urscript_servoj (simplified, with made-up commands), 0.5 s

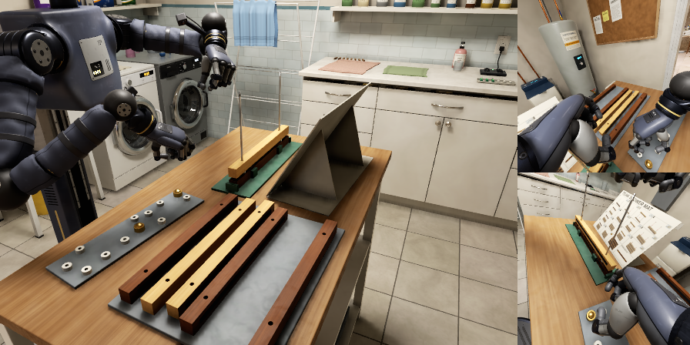R joints 5 39 -9 135 53 -82 21, 399 -171 123, -11 26 -96, 91 41 1, 19, tips 17 23 106, 17 70 107, 6 43 74, -10 40 66, -21 39 60. L joints 78 22 -68 101 81 -56 34, 486 -112 298, -22 -41 -88, -66 73 -18, 19, tips 17 -23 106, 17 -71 108, 6 -43 74, -10 -40 66, -21 -39 60. Torso joints 755. Base. Camera 785 -1032 550, -15 88 -46, 99 17 -1
right: servoj([0.0830, 0.6887, -0.1496, 2.3496, 0.9203, -1.4301, 0.3625])
right: rq_move(205)
right: set_thumb([0.017, 0.023, 0.106])
right: set_index([0.017, 0.070, 0.107])
right: set_middle([0.006, 0.043, 0.074])
right: set_ring([-0.010, 0.040, 0.066])
right: set_little([-0.021, 0.039, 0.060])
left: servoj([1.3617, 0.3897, -1.1902, 1.7658, 1.4063, -0.9698, 0.5976])
left: rq_move(204)
left: set_thumb([0.017, -0.023, 0.106])
left: set_index([0.017, -0.071, 0.108])
left: set_middle([0.006, -0.043, 0.074])
left: set_ring([-0.010, -0.040, 0.066])
left: set_little([-0.021, -0.039, 0.060])
set_torso([0.755])
set_base([0.000, 0.000, 0.0000])

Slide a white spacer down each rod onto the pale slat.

right: servoj([-0.3318, 0.7948, 0.3231, 2.2284, 1.2251, -1.2609, 0.0475])
right: rq_move(204)
right: set_index([0.016, 0.071, 0.107])
right: set_ring([-0.010, 0.040, 0.067])
right: set_little([-0.020, 0.039, 0.060])
left: servoj([1.2641, 0.2594, -1.3532, 1.8439, 1.0368, -0.9549, 0.9552])
left: rq_move(203)
left: set_middle([0.006, -0.044, 0.073])
set_torso([0.756])
